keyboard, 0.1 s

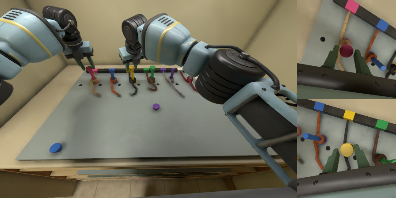R -91 271 486, -23 89 39, 86 -1 52, 37. L -321 270 485, -6 98 19, 96 0 27, 38. Base. Head -3 47. Camera 1194, 0 73 68, 100 0 0

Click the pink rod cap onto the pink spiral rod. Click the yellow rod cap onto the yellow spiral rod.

R> z7 L> z6
